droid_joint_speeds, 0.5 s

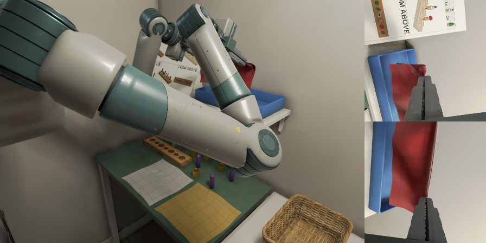R joints 51 30 -31 135 19 -107 -46, 666 -214 580, 89 0 -46, 46 0 89, 2. L joints 45 -15 -37 118 -25 -110 115, 665 -43 579, 89 1 -46, 46 0 89, 2. Torso joints 915. Base. Camera -4 -648 705, 62 67 -41, 74 -68 0

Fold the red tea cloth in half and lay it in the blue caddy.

[0.13, -0.04, 0.01, -0.38, 0.13, 0.13, -0.12, 1.00, 0.15, -0.04, 0.17, -0.36, 0.14, 0.12, 0.03, 0.99, -0.002, 0.000, 0.000, 0.000]
